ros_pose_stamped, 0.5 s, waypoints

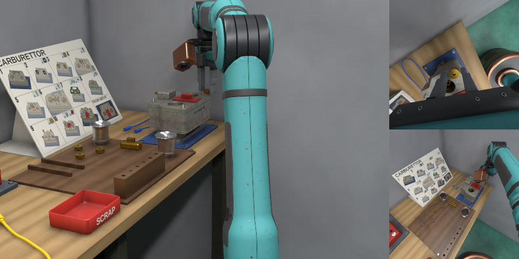R 703 -330 128, 0 0 -100, -96 -27 0, 33. Camera -736 673 539, 80 -53 -30, -55 -83 0
pose: {position: {x: 0.7032, y: -0.3295, z: 0.1278}, orientation: {x: 0.797, y: -0.604, z: -0.001, w: 0.002}}
gripper: {position: 0.0332}

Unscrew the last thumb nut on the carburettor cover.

pose: {position: {x: 0.7026, y: -0.3291, z: 0.1276}, orientation: {x: 0.387, y: -0.922, z: 0.000, w: 0.000}}
gripper: {position: 0.0317}
